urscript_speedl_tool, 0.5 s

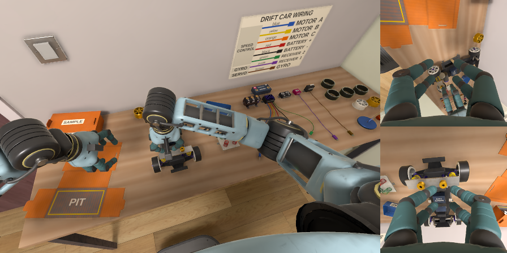R -76 504 308, -4 99 17, -98 0 -22, 23, tips 19 -20 131, 19 19 131, -19 19 131, -19 -19 131. L -240 454 252, 15 89 43, -4 -43 90, 36, tips 19 26 131, 19 -26 131, -19 -26 131, -19 26 131. Base. Head -17 53. Camera 656, 0 80 60, 100 0 0

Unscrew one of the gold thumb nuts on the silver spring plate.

speedl(in_tool([0.004, -0.003, 0.027, 0.03, 0.01, 0.12]), a=5) # right
rq_move(233) # right
set_thumb([0.000, 0.017, 0.000]) # right
set_index([0.000, -0.014, 0.000]) # right
set_middle([0.000, -0.017, 0.000]) # right
set_ring([0.000, 0.017, 0.000]) # right
speedl(in_tool([0.000, 0.000, 0.000, 0.00, 0.00, 0.00]), a=5) # left
rq_move(173) # left
set_thumb([0.000, 0.000, 0.000]) # left
set_index([0.000, 0.000, 0.000]) # left
set_middle([0.000, 0.000, 0.000]) # left
set_ring([0.000, 0.000, 0.000]) # left
set_base([0.000, 0.000, 0.000])
set_head([0.00, 0.00])
